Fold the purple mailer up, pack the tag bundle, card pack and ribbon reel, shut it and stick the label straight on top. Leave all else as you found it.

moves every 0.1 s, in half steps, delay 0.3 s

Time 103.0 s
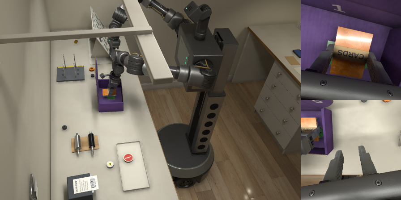C544 R456786649488598487462507592030e495700709 L456828604473596496485500599063e501734559

hold
L500500500500500500509
hold
hold
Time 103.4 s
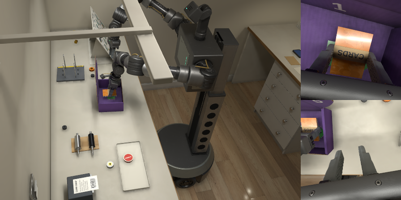C544 R456786649488598487462507592030e495700709 L456829603473596496485500599063e501734558

hold
hold
hold
hold
hold
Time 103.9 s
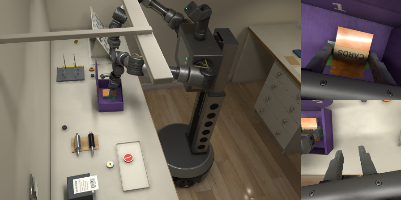C544 R456786649488598487462507592030e495700709 L456829603473596496485500599072e501734558

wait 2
L502452499
L502406499500500500494
L506382487
L515394467
L527428428499500498500
L538464394500500496500
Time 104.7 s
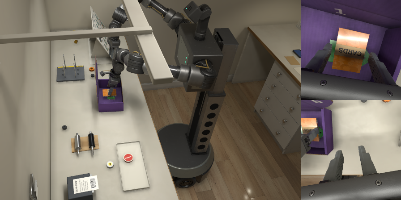C544 R456786649488598487462507592030e495700709 L457817603473596496485500599068e502724555

L545492374500500494500e522478375
L548500371500500494500e529484376
L549502373500500496500e537490375
L551502372500500496500e545496374
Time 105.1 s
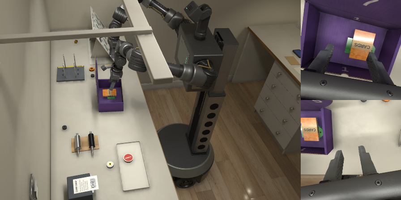C544 R456786649488598487462507592030e495700709 L463804588474596496485500599066e505715535

L551502372500500496500e554500380
L548502371500500494500e561502383
L549502373e568504390
L550502375500500496500e576506395
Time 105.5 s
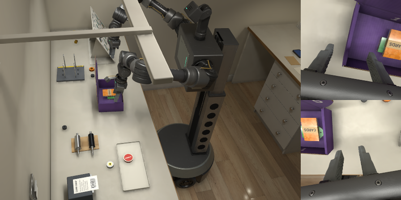C544 R456786649488598487462507592030e495700709 L472804562476597497485500599066e514714510

L548502376500500496500e583508401
L547500374500500496500
L549500373500498496500
L549502373500498496500
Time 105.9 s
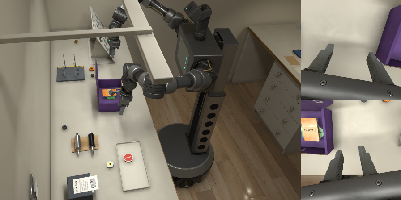C544 R456786649488598487462507592030e495700709 L482804536479598497485500599066e529715488

L548502376500500494500
L548502376e594516444
L548502376499500496500
L543508380499500496500
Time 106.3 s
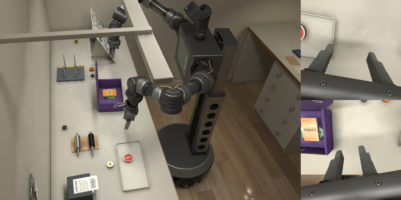C544 R456786649488598487462507592030e495700709 L492805510482598498485499599066e549719471

L520538399
L496564427499500498500
L487554460
L491522486
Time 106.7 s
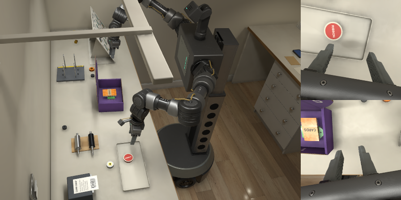C544 R456786649488598487462507592030e495700709 L501806485485599498485500599066e565724463

hold
hold
hold
hold
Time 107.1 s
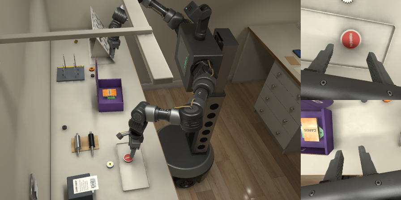C544 R456786649488598487462507592030e495700709 L499815477486599498485500599066e565727462

hold
L496500501
hold
hold
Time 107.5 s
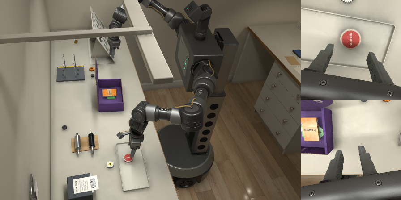C544 R456786649488598487462507592030e495700709 L499815478486599498485500599066e565727463

hold
L490532497
L481562494
L483570494
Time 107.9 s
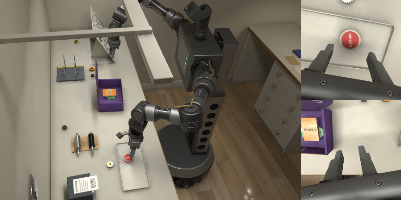C544 R456786649488598487462507592030e495700709 L499814478486599498485500599066e564727463

L488558496
L496546500500500500500
L501536502
L503522501
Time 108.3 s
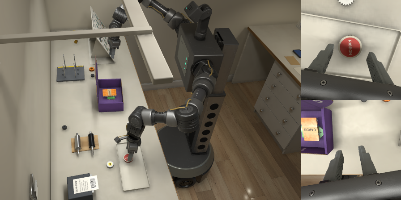C544 R456786649488598487462507592030e495700709 L496825477486599498485500599066e559732464

hold
hold
L500498500500500500497
hold
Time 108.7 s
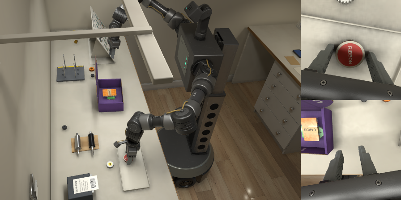C544 R456786649488598487462507592030e495700709 L496832477486599498485500599066e558735464

L500500500500500500497
L500500500500500500497
L500500500500500500497
L500500500500500500497
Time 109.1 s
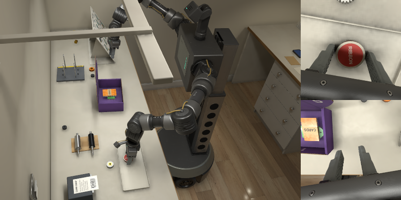C544 R456786649488598487462507592030e495700709 L496832477486599498485500599061e558735464

L500500500500500500497
L500500500500500500497
L500498500500500500497
L500498500500500500497
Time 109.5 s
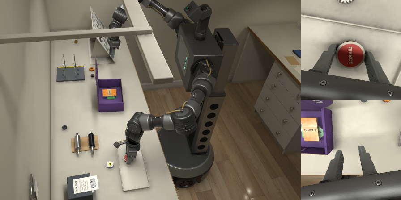C544 R456786649488598487462507592030e495700709 L496832477486599498485500599055e558735464

L500500500500500500497
L500500500500500500497
L500500500500500500497
L501498502500500500497
L501500502500500500497
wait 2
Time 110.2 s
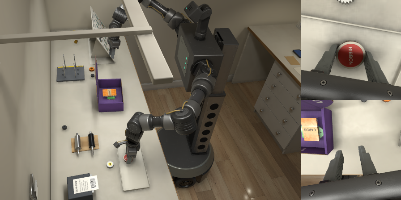C544 R456786649488598487462507592030e495700709 L496832477486599498485500599053e558735464

hold
hold
hold
L502498499
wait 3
L500454500
L500410500
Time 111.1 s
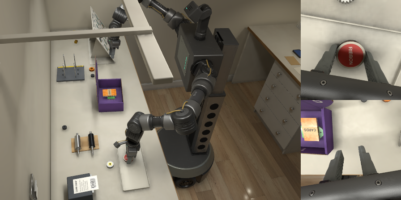C544 R456786649488598487462507592030e495700709 L496832477486599498485500599053e558735464

L501382504
L500388513
L490412542502500499500
L480442578
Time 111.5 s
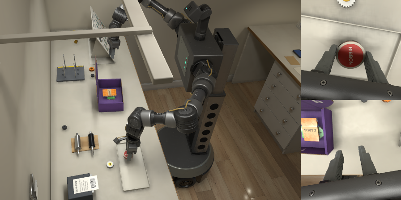C544 R456786649488598487462507592030e495700709 L496818477486599498485500599053e561729463

L471474607
L468490621504500499500
L467500623504496499500e420480549
L466500626504494499500
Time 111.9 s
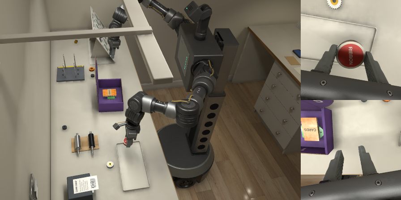C544 R456786649488598488462507592030e495700709 L493804491486599499485499599053e556723467

L467500623501494497500e411476569
L467500625499496498500e412468579
L467498625e414468590
L469498624496502501500
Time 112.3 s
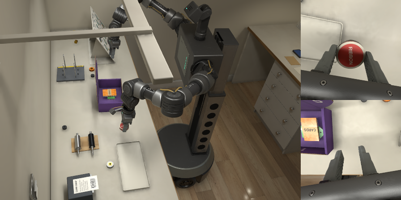C544 R456786649488598487462507592030e495700709 L486804516487599500482498598053e539719478

L468498627
L467500623498502501500
L460500622498502501500
L456500619e443498611
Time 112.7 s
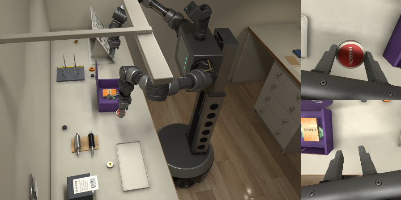C544 R456786649488598487462507592030e495700709 L479804541487599497482500598053e522714497

L451498616501502502500e452498612
L448502613
L452520601503504501500
L461544578
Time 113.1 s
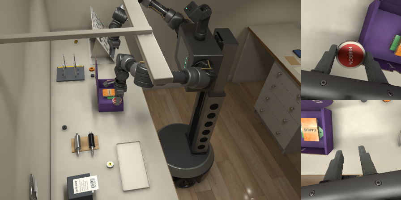C544 R456786649488598487462507592030e495700709 L471804566487599496483501598053e510714520

L477570543
L490588514
L499594498
L500586496
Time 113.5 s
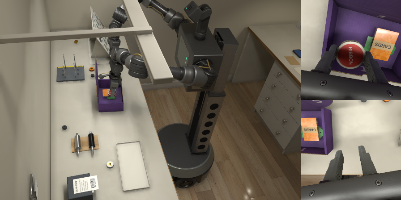C544 R456786649488598487462507592030e495700709 L463812583487599498484500599053e503721537

L499564498
L500542500
L502520499
L502506499
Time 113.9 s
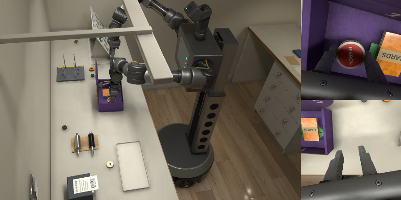C544 R456786649488598487462507592030e495700709 L462829582487599498484500599053e501733538

hold
hold
hold
L500498500500500500509
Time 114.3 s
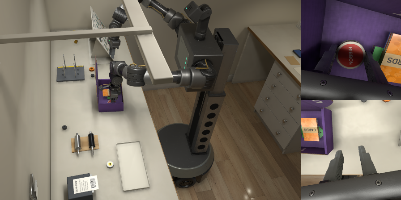C544 R456786649488598487462507592030e495700709 L462832582486599498484500599053e501735538

hold
hold
hold
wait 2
R486488490509470501500 L500454500
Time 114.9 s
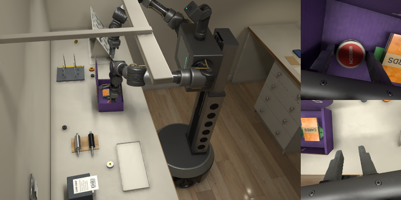C544 R456786649488598487462507592030e495700709 L462832582486599498484500599062e501735538

R472476481517442500500 L500408500
R464470471522428501500 L502380499501502502500
R462472467519426499500e499470411 L509384495500506500468
R458474462515424499500e496482410 L532394482500526500500
R458476460510424498500e493498413 L557410464500546500500
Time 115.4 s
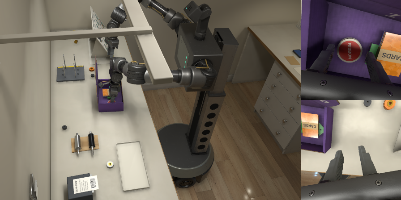C544 R452783647491599492440501580030e494696698 L462820583486599498485500599062e503725536

R455482453509424495500e491512407 L559414440501562504500
R452482445506422493500e493518394 L541416421500566506500
R452486445506424493500e495528382 L513424402494562502500
R456488450504428494500e503534382 L487436390488554496500
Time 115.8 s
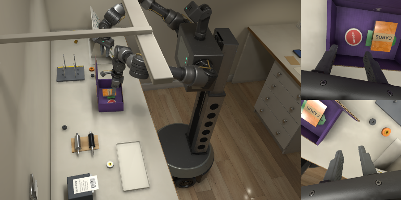C544 R444778639495600497408496538030e493695680 L470799578485599501506500600038e510710523

R469492469501452497500e504526418 L458448387483546489500e534452483
R485496488 L440458403484542487500e514456520
L434466450490552489500e491470550
R500500506500500500500 L434474499494564489500e474488574
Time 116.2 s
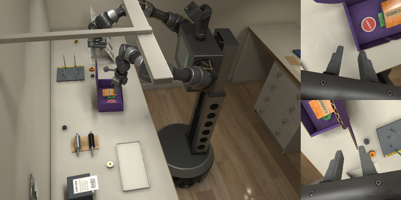C544 R435775628501600500401501488030e493700658 L471785557486599503546504589030e520700511

L435484526495572491500e463502590
L436486534497576492500
L439488536497576492500
L442486534497572492500
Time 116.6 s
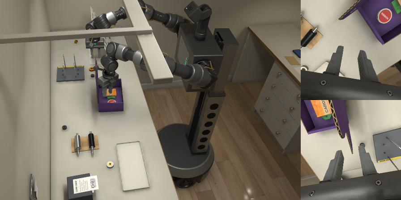C544 R434775628500600500401500484030e493701657 L458778549494600500577504564030e516696524

L462490525499548496500
hold
L499500498
hold
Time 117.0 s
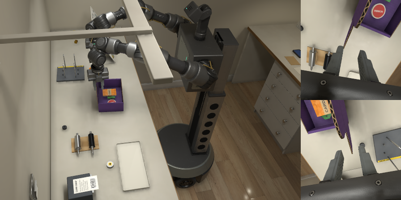C544 R434775628500600500401500484030e493700657 L446776556500600500598500519030e510699546

hold
hold
hold
R501500504 L499498503
